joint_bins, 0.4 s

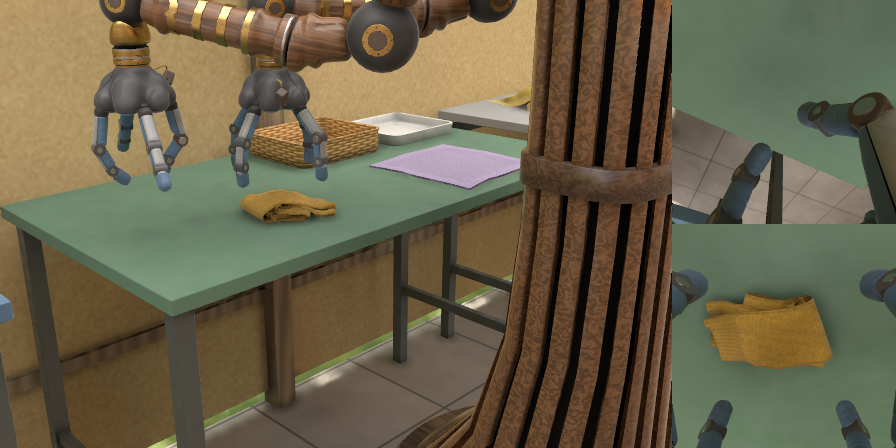R joints -38 23 -27 73 11 -94 51, 419 277 101, -1 0 -100, 97 23 -1, 175, tips 0 -97 179, 97 0 179, 0 98 179, -97 0 179. L joints 7 5 29 99 -3 -103 38, 487 515 122, 0 0 -100, -26 -96 0, 42, tips 0 31 179, 146 0 158, 0 -31 179, -144 0 160. Torso joints 612. Base. Camera -675 1120 459, 70 -63 -33, -67 -74 -2

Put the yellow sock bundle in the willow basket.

132 121 127 116 124 147 121 230 128 128 128 128 128 128 128 128 128 128 128 128 128 128 128 128 128 128 128 55 128 128 128 128 128 128 128 128 128 128 128 128 128 128 128 128
